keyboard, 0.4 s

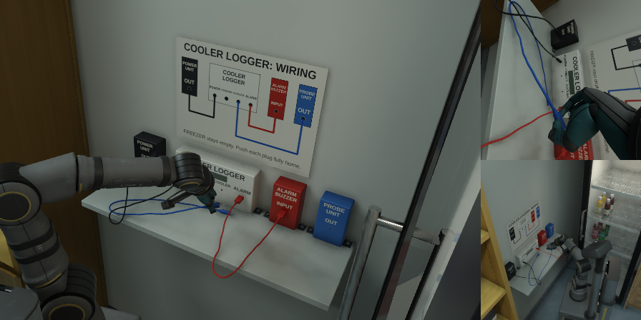R -19 631 838, 44 90 6, -14 0 99, 2, tips 15 28 90, 15 47 92, 6 38 53. Base. Camera 746, 4 51 86, 100 -7 0

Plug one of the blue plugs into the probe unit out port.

> s1 x2 B 12 -100 -0.1
